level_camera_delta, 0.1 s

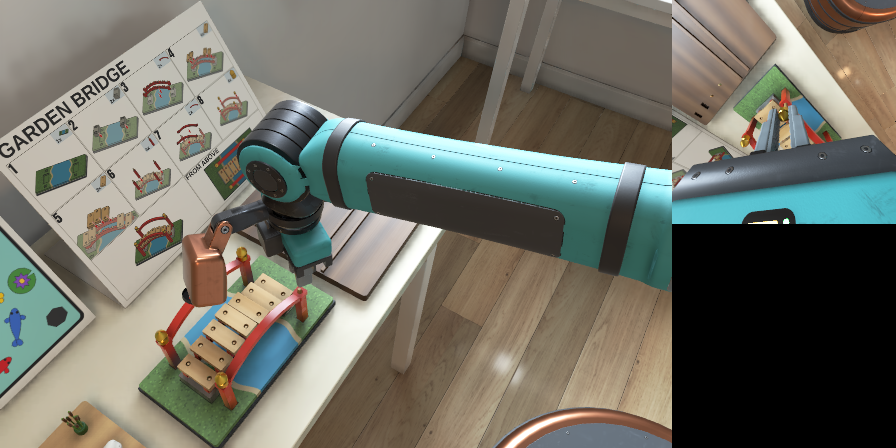R -52 646 428, 0 100 0, 43 0 -90, 14. Camera 786, -1 79 62, 100 1 0

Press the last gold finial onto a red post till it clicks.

R496510495500500500486
